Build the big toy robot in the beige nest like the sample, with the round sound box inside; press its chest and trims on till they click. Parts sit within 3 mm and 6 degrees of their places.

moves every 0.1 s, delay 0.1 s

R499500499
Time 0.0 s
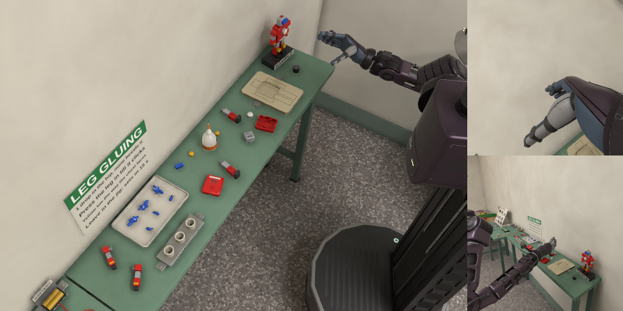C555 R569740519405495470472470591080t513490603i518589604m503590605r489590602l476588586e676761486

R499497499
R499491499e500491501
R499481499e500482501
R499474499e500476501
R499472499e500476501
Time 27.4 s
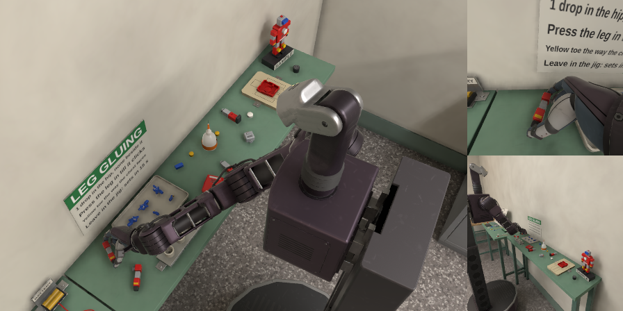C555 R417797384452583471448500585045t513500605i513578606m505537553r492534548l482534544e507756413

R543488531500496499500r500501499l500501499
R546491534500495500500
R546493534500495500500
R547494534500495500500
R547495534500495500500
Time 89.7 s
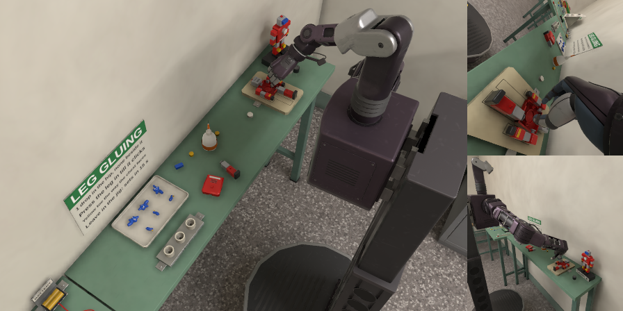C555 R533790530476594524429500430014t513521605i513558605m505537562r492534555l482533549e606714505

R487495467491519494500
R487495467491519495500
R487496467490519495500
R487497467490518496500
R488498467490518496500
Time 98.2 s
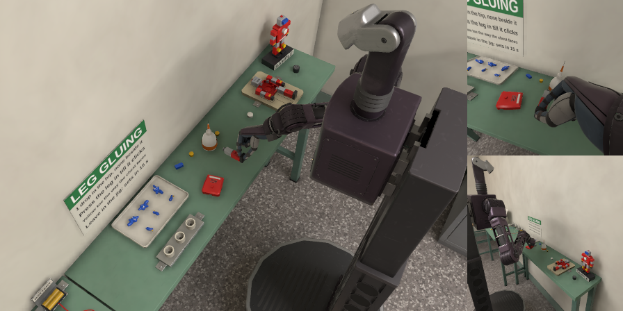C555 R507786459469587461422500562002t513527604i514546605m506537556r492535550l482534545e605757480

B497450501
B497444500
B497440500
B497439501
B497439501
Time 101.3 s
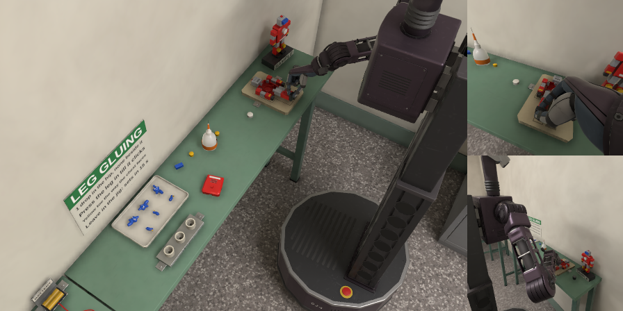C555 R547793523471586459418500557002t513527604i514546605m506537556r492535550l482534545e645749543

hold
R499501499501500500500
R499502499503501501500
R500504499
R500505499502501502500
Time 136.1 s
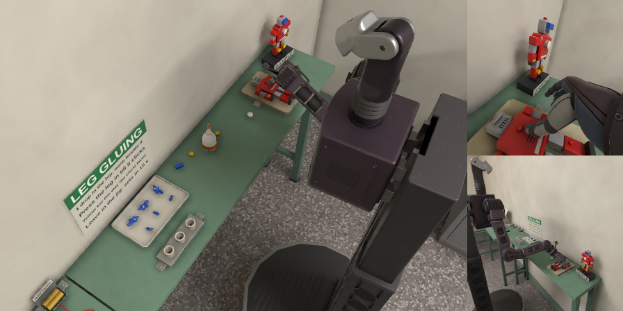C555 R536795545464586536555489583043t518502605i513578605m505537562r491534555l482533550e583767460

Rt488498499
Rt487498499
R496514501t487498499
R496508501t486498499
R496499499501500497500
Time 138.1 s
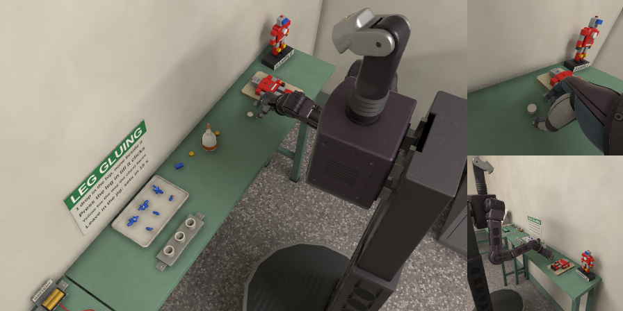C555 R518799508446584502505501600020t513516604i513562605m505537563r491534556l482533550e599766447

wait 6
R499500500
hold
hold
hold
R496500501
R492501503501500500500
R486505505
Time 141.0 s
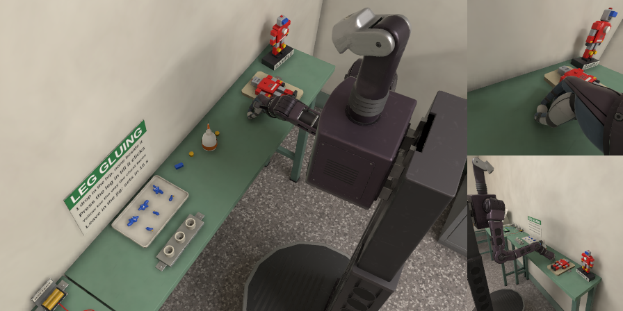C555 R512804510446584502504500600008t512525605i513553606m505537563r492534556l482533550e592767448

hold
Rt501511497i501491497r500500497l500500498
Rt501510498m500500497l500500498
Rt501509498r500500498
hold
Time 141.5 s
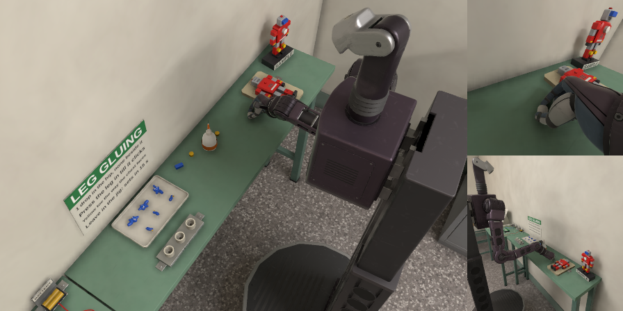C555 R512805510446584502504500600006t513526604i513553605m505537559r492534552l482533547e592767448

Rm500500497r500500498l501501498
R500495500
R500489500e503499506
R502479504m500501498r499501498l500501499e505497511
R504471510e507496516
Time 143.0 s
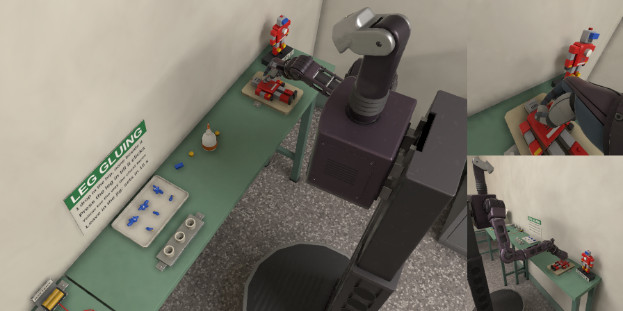C555 R526791540446584502504500600007t513526604i513553605m505538554r491534549l482535544e601757471

hold
hold
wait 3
R499501499
R499503499
R498505498500501500500
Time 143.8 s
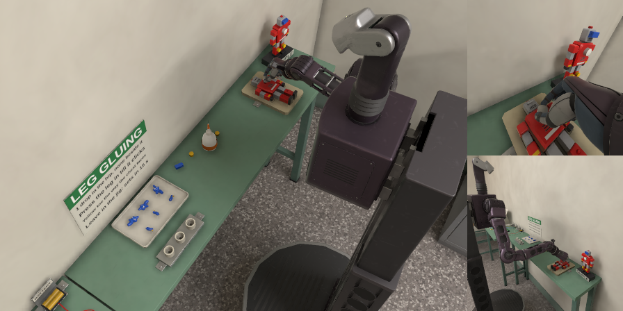C555 R526792540446584502504500600007t513526604i513553605m505538554r491534549l482535544e601758471

R498506498
R499506499
R500506499
R500504499
hold
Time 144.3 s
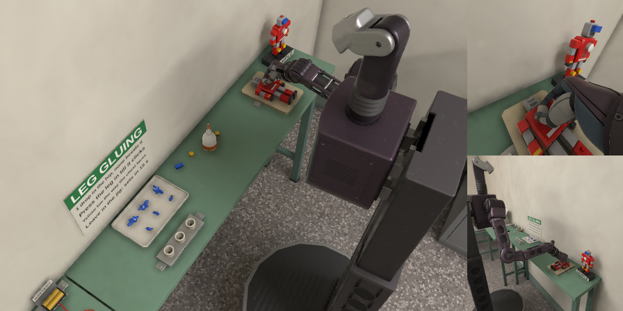C555 R525795540446584503505500600007t513526604i513553605m505538554r491534549l482535544e599759470

hold
Rt501507498i501492498r500501499
Rt500503499i500497499
Rt500499500i500501500r500499500
Rt500497500i500503500r500499500
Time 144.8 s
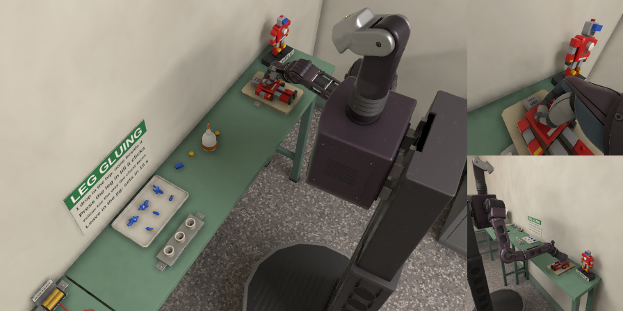C555 R525795540446584503505500600008t513525604i513554606m505538554r492535549l482535544e599759470

Rt500495500i500505500
Rt500494500i500506500m500499503r500500503l500500501
Rt500496500i500504500m500500504l500500502
Rm500500505r500499503l500499504
Rm500500505r500499503
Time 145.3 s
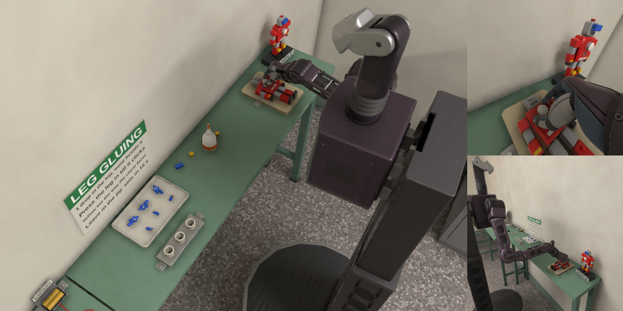C555 R525795540446584503505500600017t513519604i513560606m505538558r492534552l482534546e599759470

Rm500499503
Rm500499503r500500502l500500501
Rl500500501
hold
Rr500501501
R499497500
R499493500
R496488495500499500500l500499500
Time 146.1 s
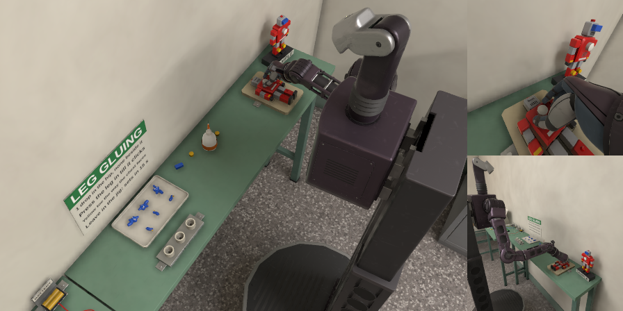C555 R525794540446584503505500600017t512519604i513560606m506536562r492534555l482534549e599759470

R489485484500497499500
R480486471500494499500
R472490460500492500500l501500501e496505493
R468495454500490500500
R467498451499490500500
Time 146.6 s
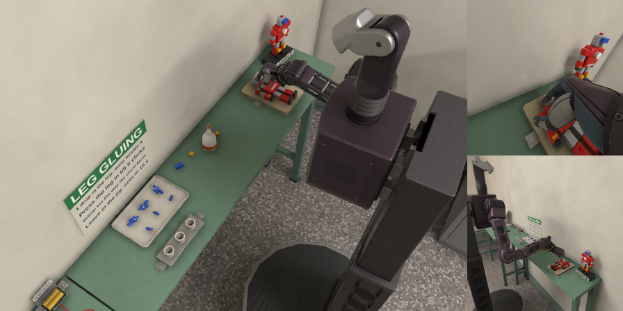C555 R516789526447585498495500600017t512519604i513560606m506536562r492534555l482533550e598760467

R466501451499490499500
R466504451499490499500
R466507452500490499500
R467510453500490500500
R470513456500491500500e485507485
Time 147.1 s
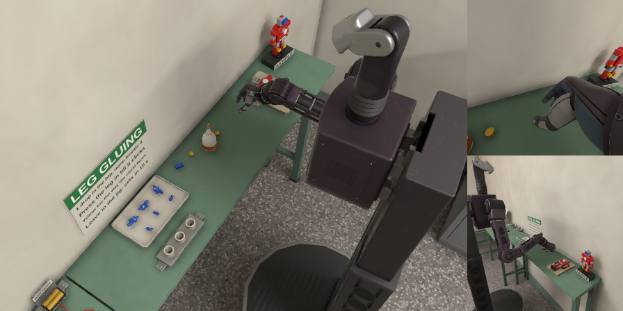C555 R500791503449585489479500598017t512519604i513560606m506536562r492534555l482533550e590766459

R474516462500492500500
R481516472500494500500
R488514482500496500500
R493509490500498500500
R497505496
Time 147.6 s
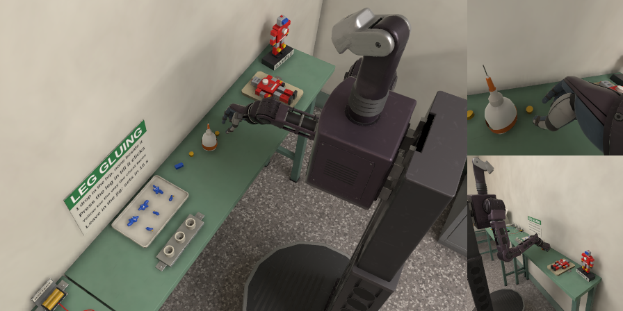C555 R491798490450585484470500595017t512519604i513560606m505536562r492534555l482533550e585768454

hold
hold
hold
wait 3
R496500499
R492502500
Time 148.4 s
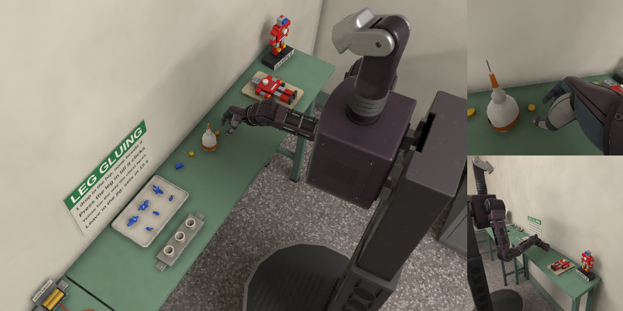C555 R491798490450585484470500595017t512519604i513560606m506536562r492534555l482533550e585768454

R485505501
R482509501
R486512500
R493513499t500501500i500498500
R498510499t500506499i500494499m500500499r500500499l500500499
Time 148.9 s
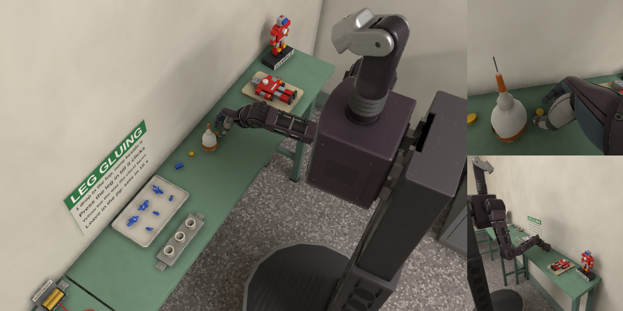C555 R485803490451585484470500595016t512519604i513560606m506536562r492534555l482533550e579768453

R499507499t500501500i500499500m499500500r500499500l500499500
Rl500499500
R500501500t500499500i500502500m500500501r500500501l500500501
hold
Rt500504500i500495500
Ri500496500
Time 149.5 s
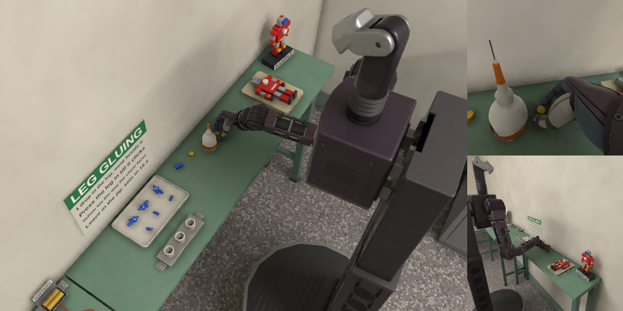C555 R485804490450585484470500595013t513521604i513558605m505536562r492534556l482533551e579768453

Ri500495500
Rt500503500i500495500
Rt499503500i500495500
Rt499503500i500495500
Rt500504500i501494500
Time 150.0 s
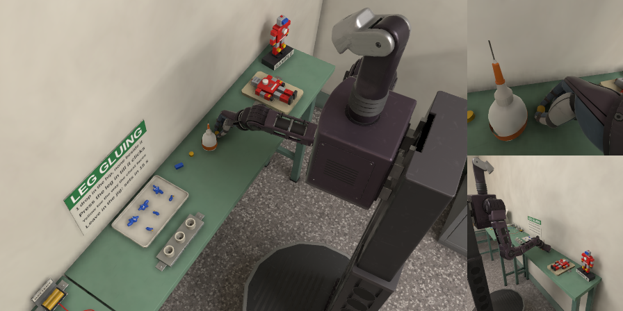C555 R485804490450585484470500595005t513526604i513551606m505536562r492534556l482533551e579768453

Rt500503499i501495498m500500499r500500499l500500499
Rt500507498i501492497m500500498r500500497l500500498
Rt501506498i501494497m500500497l501500498
Rt500503499i500497499m500500497l501500498
Rm500500497r500500498l500500498
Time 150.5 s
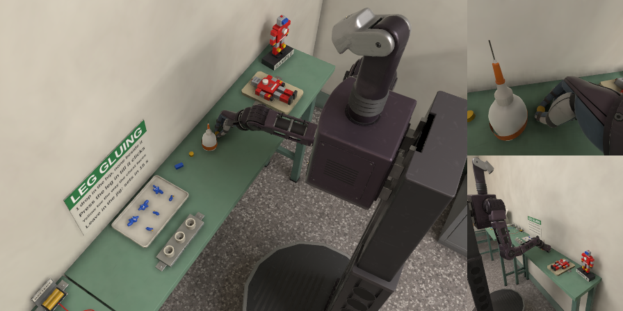C555 R485804490450585484470500595004t513526604i513550605m505536560r492534553l483533548e579768453

Rt500504499
Rr500501498
hold
R499499499l500501499
R499494499
R501487500
R509477505500503500500
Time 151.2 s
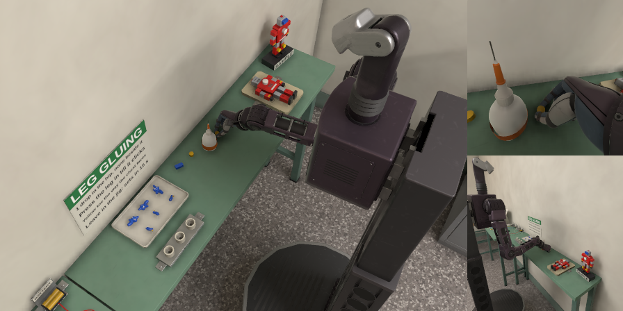C555 R485803490450585484470500595004t513526604i513550605m505536558r492535551l482534546e579768453

R520471511500507500500
R533472519500512500500e521498502
R544477526500516500500
R550484530500518500500
R552489532500519500500t500506499i501494499m500500499
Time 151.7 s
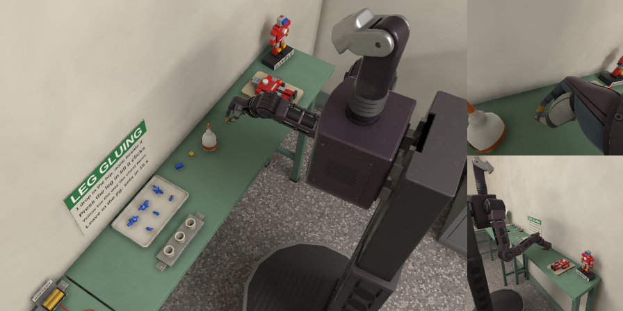C555 R499791499448585492487501599004t513526604i513550605m505536558r492535551l482534546e589767453

R553493532501519500500i501494498m500501498r500500499l501500499
R553496532501519500500t500507498i501492498e524495495
R553500532501520499500t501508498m500500498r500501498l500501498e522495495
R552503532500520499500t501509498i501492498m500500498
R548507529500518500500t501508498
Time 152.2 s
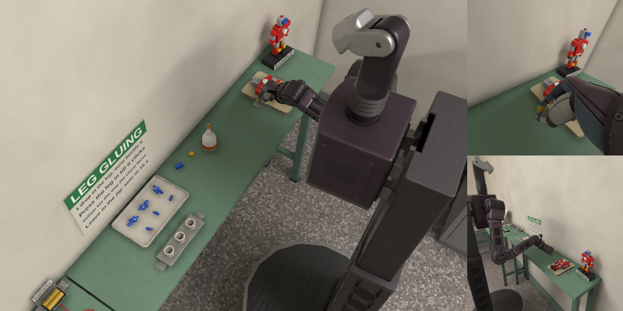C555 R525789516449585509519500598004t513527604i513550606m506537556r492535549l482534545e600765450

R540509525500515500500
R529509517501511500500
R517507510501507499500t501507498
R508504504t501505499i501495498m500500501
R502502501r500499501l501499501
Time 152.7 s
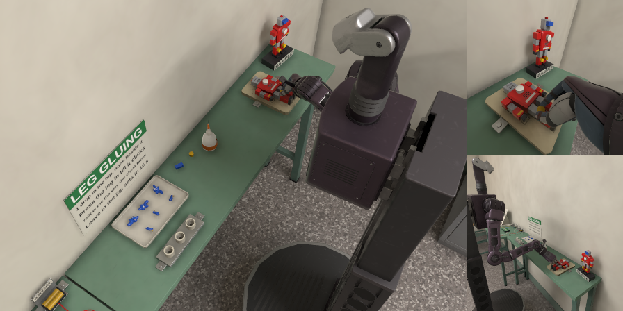C555 R541793525451585519538500593004t513527604i513550606m506537555r492536549l482535544e603765448

Rm500500502
hold
hold
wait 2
R499501499
R500503500
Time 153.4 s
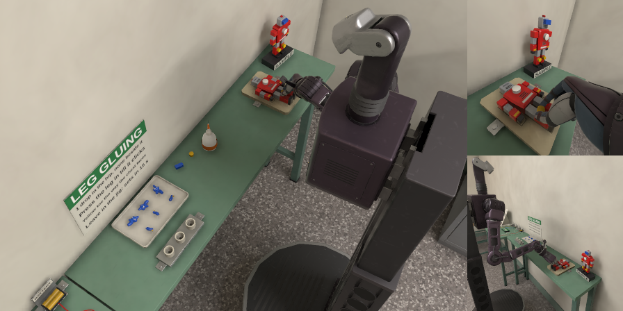C555 R541793526452585520538500593004t513527605i513550606m506537557r492535550l482534545e602765448

R500505500499501500500
R500506500
R499506499
R499506499
hold
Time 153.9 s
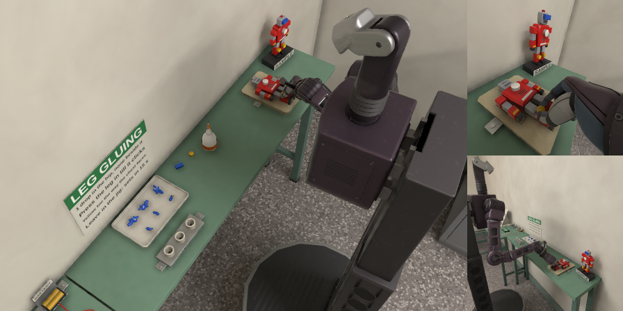C555 R541796526452585519539501592004t513527605i513550606m506537557r492535550l482534545e602765447

hold
hold
Rt501504499i500497499r500500501l500500501
Rt500501500i500499500r500500501l500500501
Rt500498500i500501500r500500499l500500499
Rt500496500i500503500r500500499l500500499
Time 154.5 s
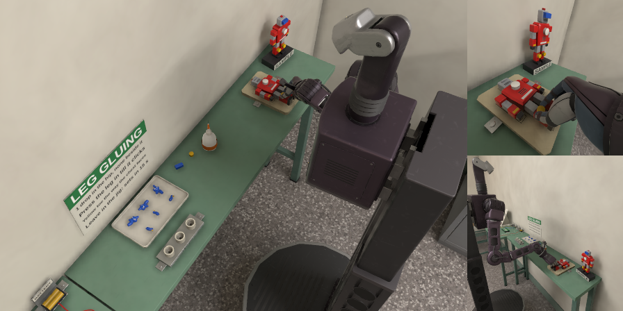C555 R541797526452585519539501592005t513526605i513551606m506537557r492535550l482534546e602765447

Rt500494500i500507500r500499500l501500500
Rm500500502r500499502l500500502
Rt500498500i500504500r500498503l500500503
Rr500500502
Rm500500502r500500502l500500502
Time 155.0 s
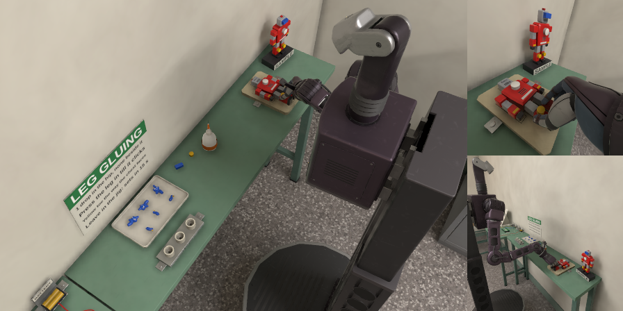C555 R541797526452585519539501592014t513521605i513558606m506537558r492533552l482534547e602765447

Rt500501500
Rm500500502r500500502l500500501
Rl500500501
Rm500500502r499501502l500499501
Rl500499501
R500496499e504498504
R499490498t500498500i500501500m500499501
R493488489501497501500
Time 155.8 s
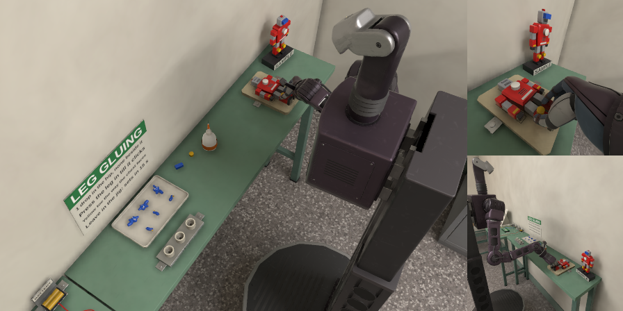C555 R541795525452585519539501592013t513521605i513558606m506537562r491534556l482533550e603765448

R484489476502493503500
R476492463502487505500
R473493458501483505500
R474496458500480504500e517493495
R476498463500479502500
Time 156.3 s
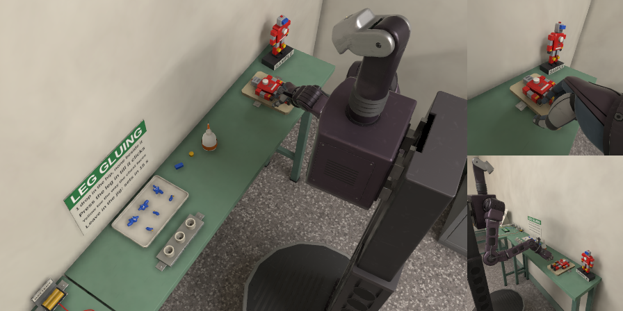C555 R531791509444582510518501598015t513520605i513559606m506536563r491534556l482533550e606764442

R478498466500478501500
R479498469500478501500
R479498469500478500500
R478498469500478500500
R477498469500478499500
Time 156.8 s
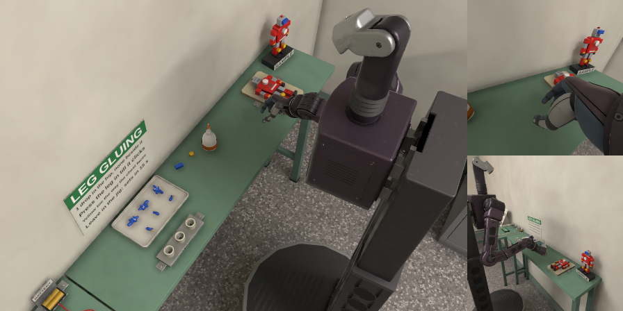C555 R520790493443581489482500598015t513520605i513559606m506536563r491534556l482533550e612760448

R477498470500478499500
R475497469500478499500e496495530
R472496468500478498500
R468495466501479498500
R464495463501479497500
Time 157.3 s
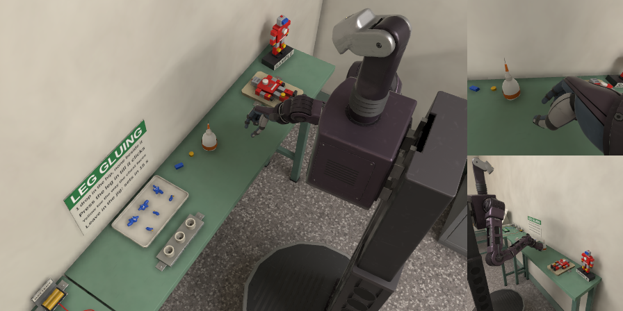C555 R508789477453583471448500585015t513520605i513559606m506536563r491534556l482533550e608759460

R458495461502481497500
R453496462503484496500
R448498466503491496500
R445499470504499495500
R443504478505508495500e433512476
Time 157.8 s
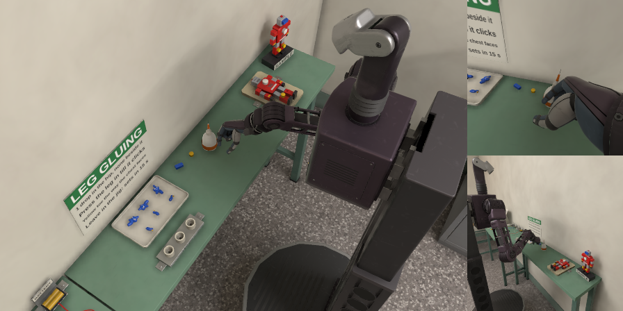C555 R486787460465587466432501573015t513520605i513559606m506536563r491534556l482533550e584767460

R443509486505515494500e433505479
R448515494504516495500e441499482
R456520501503514496500e452496483
R470521504502509497500
R483518505
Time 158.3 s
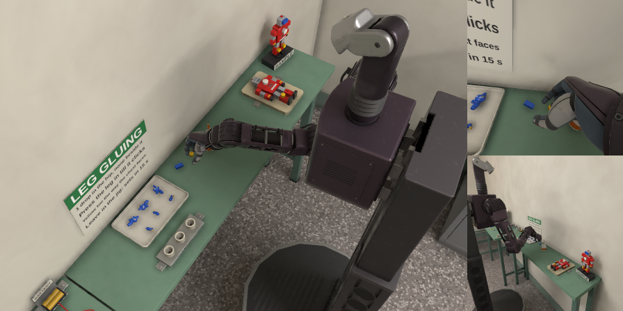C555 R463795458467592479448501586015t513520605i513559606m506536563r491534556l482533550e558767451

R493511503501502500500
hold
hold
hold
hold
hold
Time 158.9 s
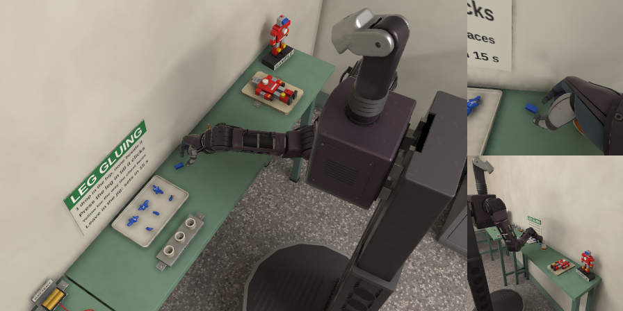C555 R461797458466592480450500587015t513520605i513559606m506536563r491534556l482533550e556766450

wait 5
R497501499
R493503498
R487507498
R484511497
R488513498e489497501
R495513499t500503499i500497499e495498505
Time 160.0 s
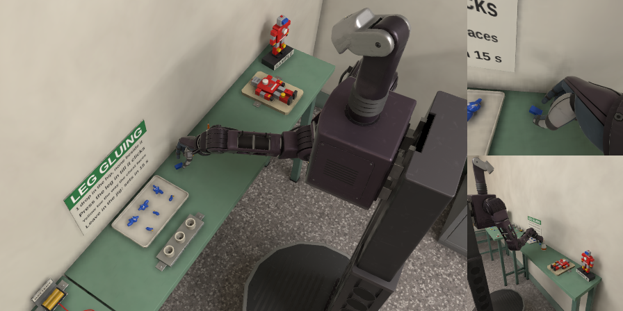C555 R456801458466592480450500587015t513520605i513559606m506536563r491534556l482533550e551765449

R499510500t500502500i500498500e499498507
R500507500e499498507
R500504499e499499505
hold
hold
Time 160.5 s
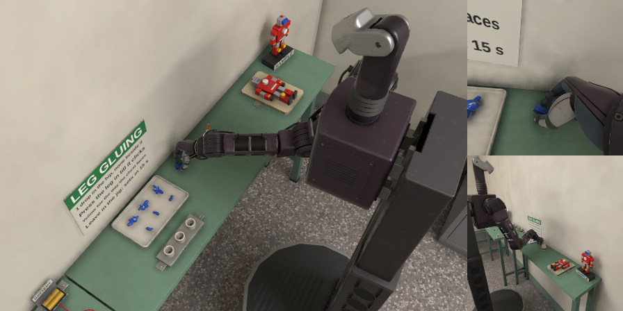C555 R455804458466592480450500587012t513522605i513557606m506536563r491534556l482533550e551765452

Rt500505500i500494500
hold
Ri500493500
Rt499506500i500493500
Rt499505500i501492500
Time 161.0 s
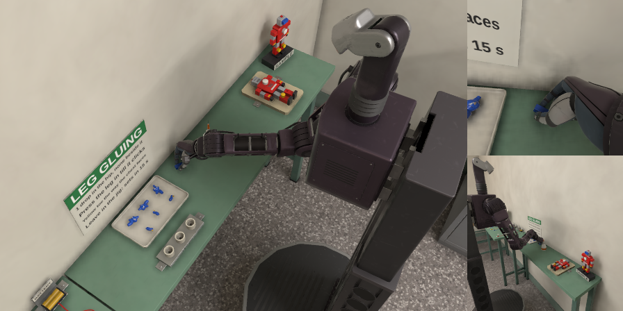C555 R455804458466592481450500587004t513527605i513551606m506536563r491534556l482533550e551765452

Rt499505500i501491499
Rt500504499i501493498
Rt501508497i502489496m500500498r500500499l501500499
Rt501511496i502486495m500500497r500500497l501500498
Ri502488495
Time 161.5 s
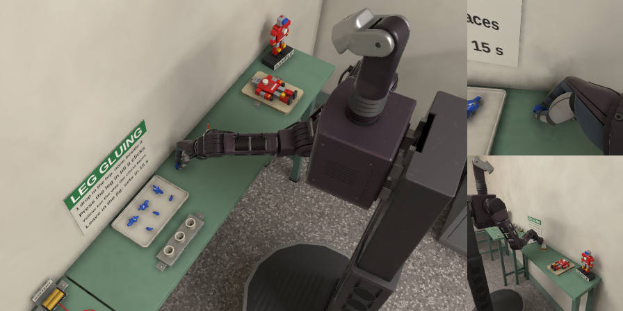C555 R455804458466592480450500587002t513527605i514546606m506536561r491534554l482533549e551765452

Ri502490496m500500497l501500498
Ri502491496m500500497r500500498l501500498
hold
Ri501491496m500500497r500500498l500500498
R500499498
R501493498i501491496m500500497r500500498l500500498
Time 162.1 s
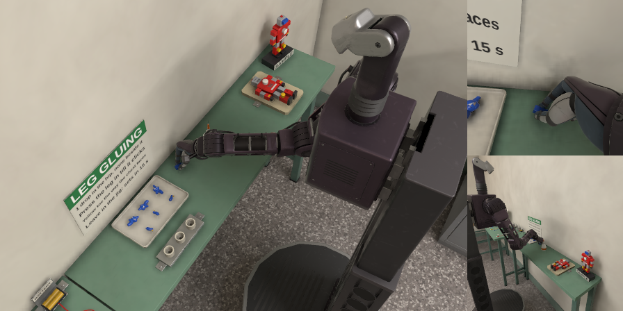C555 R455804458466592480450500587002t513527605i514546606m506536556r492534551l482533546e551765452

R506485496500499500500
R517478492500497500500t501510497i501494497m500501498r500501498l500501499
R532479487500493501500t501508498i500497498m500501500
R547486484499489501500i500496498m500501501l500501500
R557494488499487502500t501511497m500500502r500501500e559504519
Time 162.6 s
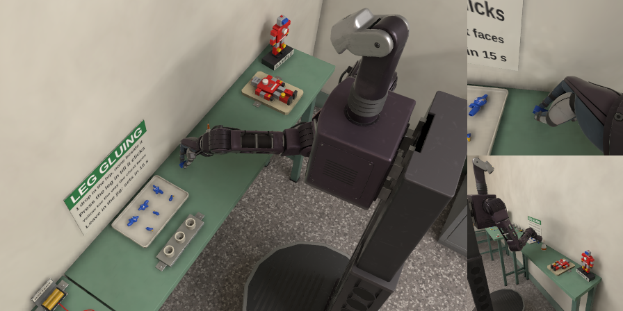C555 R464796455467592478445500584003t513526605i514546606m506537554r492534549l482534544e562767454

R562499498498486502500t501513496i501494497e566497528
R558501514498487502500t501514496i501494497m499500500e564488538
R550500531497488502500i501493497m500500499r500501499l500501499e557478546
R540498545498490502500t502514496i502492497m500501498e547469552
R531496553498491502500i502492497r500501498
